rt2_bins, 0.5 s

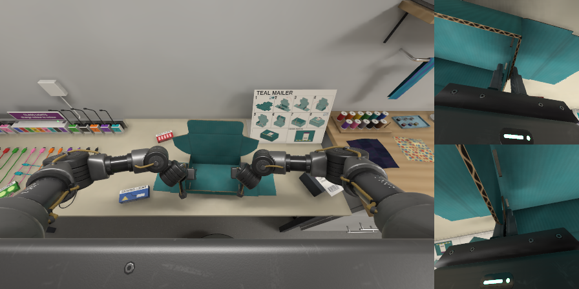R 481 -116 45, 53 0 -85, 1 100 0, 2. L 456 136 57, 40 -10 -91, 8 99 -7, 17. Base. Head 0 55. Camera 120 0 785, 57 0 -82, 0 -100 0

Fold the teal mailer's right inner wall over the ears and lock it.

0 128 128 128 128 128 128 255 135 128 108 139 124 133 221 128 128 128 128 128
